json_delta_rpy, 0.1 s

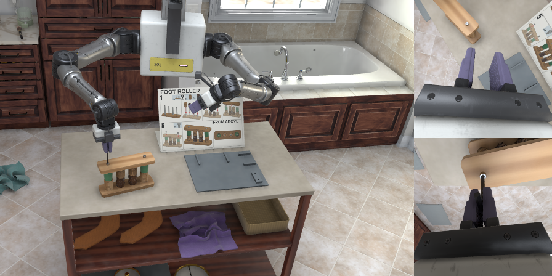R 615 -262 220, 0 0 -100, -34 94 0, 5. L 554 78 381, -24 -69 -68, -85 48 -19, 26. Base. Camera 2155 -98 1281, -83 12 -54, 9 99 9

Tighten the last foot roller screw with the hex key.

{"right": {"position": {"x": 0.0, "y": 0.2, "z": -0.6}, "grip": 0.00}}
